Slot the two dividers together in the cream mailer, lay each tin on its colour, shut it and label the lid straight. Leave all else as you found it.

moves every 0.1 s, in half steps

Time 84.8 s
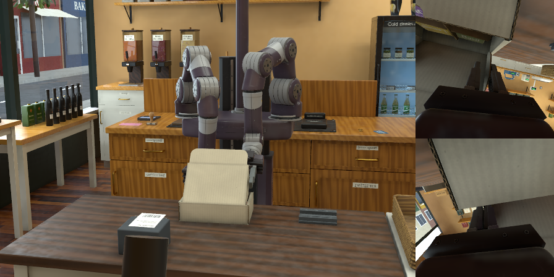C511 R482628679474514404596497474006e499551731 L531625673480548415598503479022e545529727

L512502545518536492500
L515504552525544487503
L513498553522544477500
L511486548515540465504
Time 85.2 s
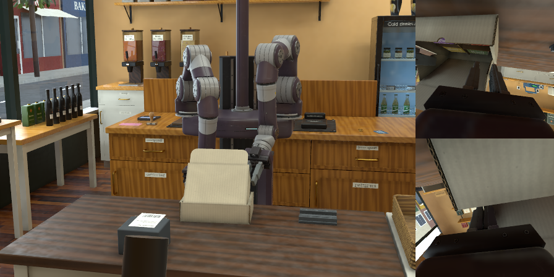C511 R483628679475514404597497474006e498551731 L534626684463564432587499451025e555520724

L506478541504534456500
L501472537497532451506
L499462538496534447500
L499454536497534449509
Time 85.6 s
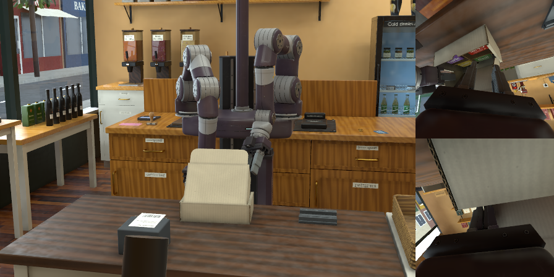C511 R483628679475514404597497474006e498551731 L535619693473576441565470431035e554506732

L498436525502532451500
L496416511506530455512
L474412492516530477500
L448416468524528500506
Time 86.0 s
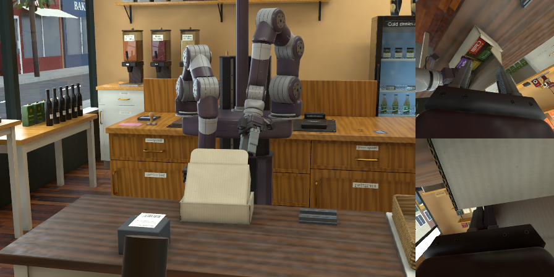C511 R483628679475514404597497474006e498551731 L534605696483584449538457418056e558489742

L442440465522526510500
L449468475517524512500
L451482485513522514500e518534510
L446482487514524516500e496518482
